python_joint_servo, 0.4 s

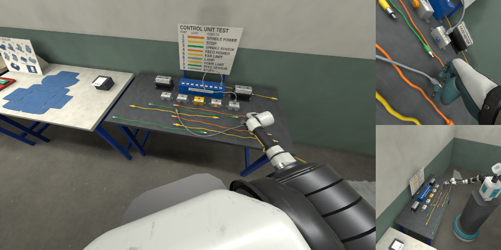R joints -2 41 76 22 -43 14, 400 -584 17, -7 -20 -98, 96 -29 -1, 11, tips 18 29 107, 18 65 108, 6 43 74, -10 40 66, -22 39 60. Torso joints 438. Base. Head -18 55. Camera 59 -29 730, 54 -18 -82, -32 -95 0
arm.servo_j([-0.038, 0.721, 1.327, 0.378, -0.755, 0.245])
arm.gripper.move(0.011)
arm.move_thumb(0.018, 0.029, 0.107)
arm.move_index(0.018, 0.065, 0.108)
arm.move_middle(0.006, 0.043, 0.074)
arm.move_ring(-0.010, 0.040, 0.066)
arm.move_little(-0.022, 0.039, 0.060)
torso.move(0.438)
base.move(0.000, 0.000, 0.000)
head.move(-0.323, 0.959)

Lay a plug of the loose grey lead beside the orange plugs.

arm.servo_j([-0.009, 0.680, 1.257, 0.358, -0.711, 0.202])
arm.move_thumb(0.018, 0.028, 0.107)
arm.move_middle(0.006, 0.043, 0.075)
arm.move_little(-0.021, 0.039, 0.060)
head.move(-0.324, 0.959)
